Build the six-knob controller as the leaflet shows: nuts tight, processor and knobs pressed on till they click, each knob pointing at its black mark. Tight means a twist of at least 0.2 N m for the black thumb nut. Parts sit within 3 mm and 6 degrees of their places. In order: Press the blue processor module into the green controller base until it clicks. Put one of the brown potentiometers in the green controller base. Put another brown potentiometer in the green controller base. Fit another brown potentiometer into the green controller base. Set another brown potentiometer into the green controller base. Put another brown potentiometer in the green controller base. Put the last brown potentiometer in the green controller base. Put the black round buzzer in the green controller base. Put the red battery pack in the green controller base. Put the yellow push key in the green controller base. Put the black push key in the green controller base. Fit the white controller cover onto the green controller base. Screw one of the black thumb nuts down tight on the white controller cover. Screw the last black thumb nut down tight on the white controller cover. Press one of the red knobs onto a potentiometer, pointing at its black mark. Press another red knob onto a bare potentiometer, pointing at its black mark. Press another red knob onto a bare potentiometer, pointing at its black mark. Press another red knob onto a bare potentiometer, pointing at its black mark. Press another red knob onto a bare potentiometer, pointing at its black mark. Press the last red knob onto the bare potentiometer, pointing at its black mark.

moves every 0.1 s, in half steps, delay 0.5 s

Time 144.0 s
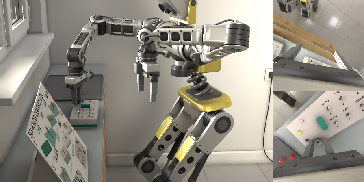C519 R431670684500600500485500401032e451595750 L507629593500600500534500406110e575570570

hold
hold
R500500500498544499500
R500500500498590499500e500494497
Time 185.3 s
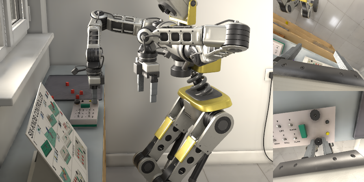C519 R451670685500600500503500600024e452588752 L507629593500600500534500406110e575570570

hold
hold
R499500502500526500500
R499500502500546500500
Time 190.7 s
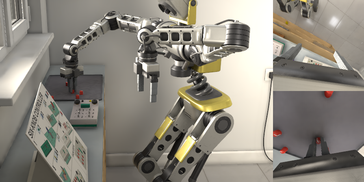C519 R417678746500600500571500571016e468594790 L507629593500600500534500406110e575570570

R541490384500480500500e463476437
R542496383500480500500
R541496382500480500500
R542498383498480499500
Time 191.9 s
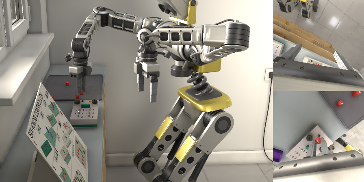C519 R438660685500600501541499591016e452585750 L507629593500600500534500406110e575570570

R512524469
R504510488
hold
hold
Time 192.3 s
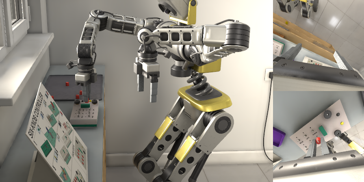C519 R446662662501600501529499596016e452587729 L507629593500600500534500406110e575570570

hold
hold
R497502500
R497506500
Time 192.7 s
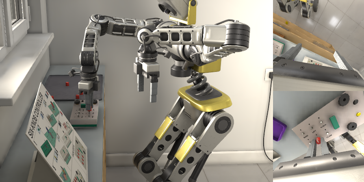C519 R448666656500600500527500596016e453590725 L507629593500600500534500406110e575570570

R500510500
R500510500
R500510500
R500506500
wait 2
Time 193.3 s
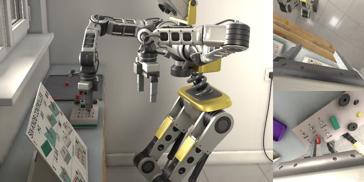C519 R448667656500600500527500596016e453590725 L507629593500600500534500406110e575570570

hold
hold
R500506500
R500512500
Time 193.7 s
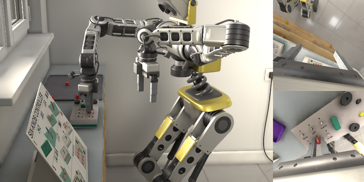C519 R448669656500600500527500596016e453591724 L507629593500600500534500406110e575570570

R500514500
R500520500
hold
hold
hold
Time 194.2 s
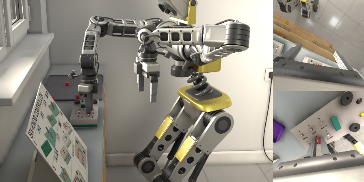C519 R448669656500600500527500596016e453591724 L507629593500600500534500406110e575570570

R502510501
R502504501498498499510
R500502500498498499507
R500500500500500500500
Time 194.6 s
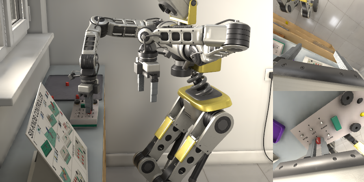C519 R448670656500600500527500596016e453591724 L507629594500600500534500406110e575570570

hold
hold
hold
hold
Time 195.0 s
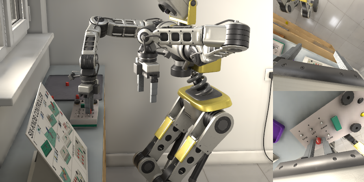C519 R448670656500600500526500597025e453592725 L507629593500600500534500406110e575570570

hold
R496468512500502500500
R489440527500506500508
R477446558500512500500
R467470589500516500500
R461488607500520500500
R459498613501522498500
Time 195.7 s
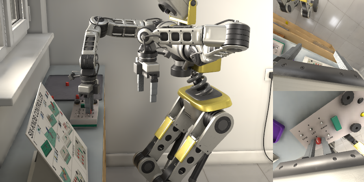C519 R448669657500600500526500596023e453590726 L507629593500600500534500406110e575570570

R459504616501522498500e511494598
R459506616500522500500
R457504614500524500500
R457504614501524498500
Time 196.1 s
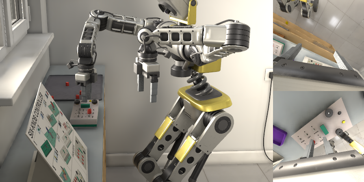C519 R443660671500600500536501593031e452585743 L507629593500600500534500406110e575570570

R457504614503522500500
R459504616502522501500
R459504616500522500500
R457504614500522500500e537508560
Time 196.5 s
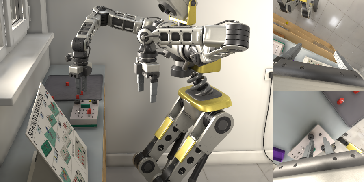C519 R434660696500600499551501586031e455585765 L507629593500600500534500406110e575570570

R457506614502522501500
R457504614502522501500
R459506616501522498500
R457506614501522498500
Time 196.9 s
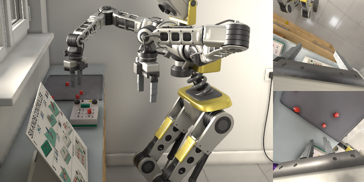C519 R425661721500600500565500576031e463588782 L507629593500600500534500406110e575570570

R459508608502520501500
R463514601502518501500
R469526583500514500500
R477536561500510500500e494508495
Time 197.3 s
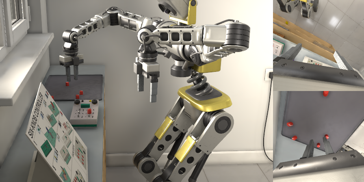C519 R416662746500600500577500564031e470591792 L507629593500600500534500406110e575570570

R487526533
R494510511
R499502502
hold
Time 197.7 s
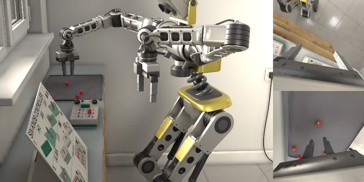C519 R408665769501600500585500552031e473594795 L507629593500600500534500406110e575570570

R500500500
hold
R500504500
R500520500
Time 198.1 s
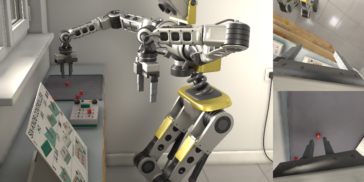C519 R405669776500600500587500550031e472594794 L507629593500600500534500406110e575570570

R501536498
R501542498
R500536500
R500522500
R498510499
hold
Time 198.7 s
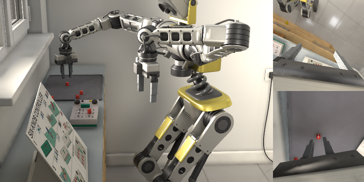C519 R405672776500600500587500550031e471595794 L507629593500600500534500406110e575570570

hold
R500500500
hold
R500500500500500500469
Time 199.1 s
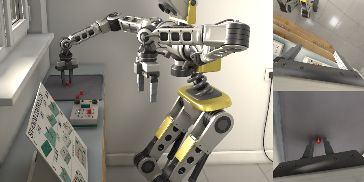C519 R405678776500600500587500550031e470597793 L507629593500600500534500406110e575570570

hold
hold
hold
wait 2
R501464498
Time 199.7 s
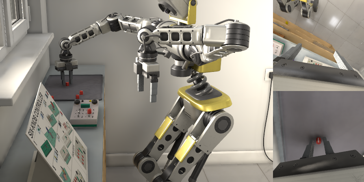C519 R405679776500600500587500550017e470597793 L507629593500600500534500406110e575570570

R503430493500498500500
R513424467500490500500
R525438440500480500500
R533458414500472500500e500478497
R540476399500466500500
R543490388500462500500
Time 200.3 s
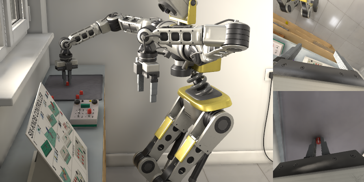C519 R405674775500600500587500550016e472595794 L507629593500600500534500406110e575570570

R544496387498462499500
R544498387500462497500
R544498387498464499500e467484455
R544498387500464500500e466482450
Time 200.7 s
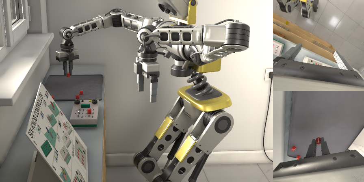C519 R411662761500600500577500563016e473591795 L507629594500600500534500406110e575570570

R544498387500462500500e463484440
R544498387498462499500e462488432
R544498387498462499500e465488426
R544498387500462500500
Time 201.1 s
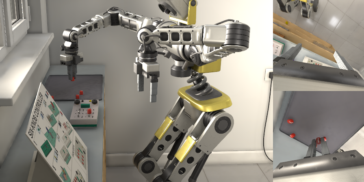C519 R420661736500600500556500583016e466588787 L507629593500600500534500406110e575570570

R543496388500462500500
R543496388498462499500
R545500390498464499500
R541506394499466502500
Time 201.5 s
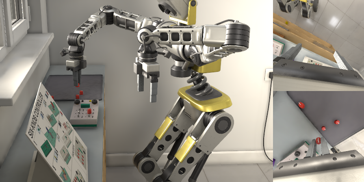C519 R430660712500600500531500595016e458585772 L507629593500600500534500406110e575570570

R538516405499472502500
R530526424498480499500
R522532443498486499500e501516442
R512524469499492502500
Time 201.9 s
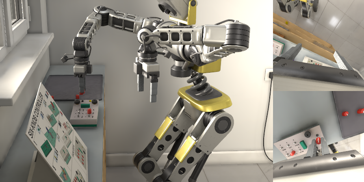C519 R439660687501600500503500600016e452585752 L507629593500600500534500406110e575570570

R504510488
hold
hold
hold
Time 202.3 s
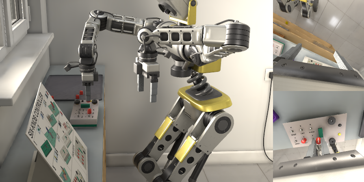C519 R447664668501600500484500599016e451588736 L507629593500600500534500406110e575570570

hold
R499502502
R499506502
R500510500
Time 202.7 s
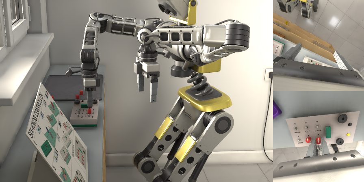C519 R448666665500600500482500598016e452588734 L507629593500600500534500406110e575570570

R500512500
R500510500
R500506500
hold
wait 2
